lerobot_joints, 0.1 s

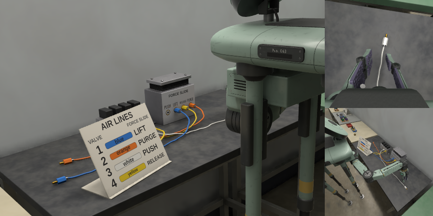R joints 90 102 -83 83 79 -92 73, 627 -516 90, 7 -39 -92, -99 -16 -1, 36. Torso joints 618. Base. Camera -536 954 593, 75 -60 -29, -64 -77 -7
{"j1.pos": 90.2, "j2.pos": 101.9, "j3.pos": -82.7, "j4.pos": 83.2, "j5.pos": 78.5, "j6.pos": -91.7, "j7.pos": 73.3, "grip.pos": 30, "t1.pos": 618.0, "forward.pos": 0.0, "left.pos": 0.0, "turn_left.pos": 0.0}

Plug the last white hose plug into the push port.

{"j1.pos": 86.5, "j2.pos": 100.0, "j3.pos": -82.5, "j4.pos": 69.8, "j5.pos": 82.6, "j6.pos": -95.5, "j7.pos": 71.5, "grip.pos": 30, "t1.pos": 618.0, "forward.pos": 0.1, "left.pos": 0.0, "turn_left.pos": 0.0}
